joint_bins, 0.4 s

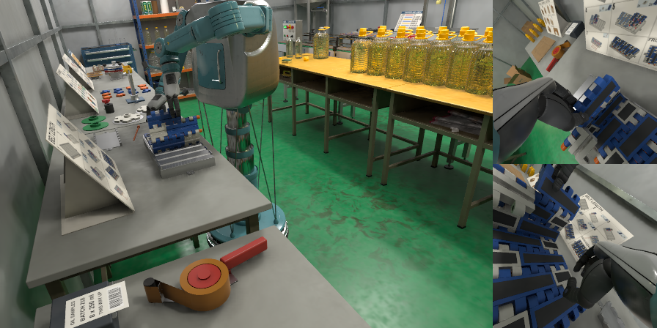R joints 22 19 -56 116 -6 -68 42, 421 -11 937, 24 10 -97, 90 36 26, 7, tips 18 31 106, 18 63 108, 6 43 74. L joints 99 31 -109 113 75 -94 146, 424 161 1032, -10 -20 -98, -44 -87 22, 9, tips 23 -35 124, 21 -60 126, 3 -58 124. Torso joints 406. Base. Camera 1004 1217 1365, -59 -69 -43, -73 68 -8

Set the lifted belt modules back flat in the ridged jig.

128 128 128 128 128 128 128 18 128 128 128 128 128 128 128 128 128 126 130 124 128 121 128 127 0 128 128 128 128 128 128 128 128 128 128 128 128 128
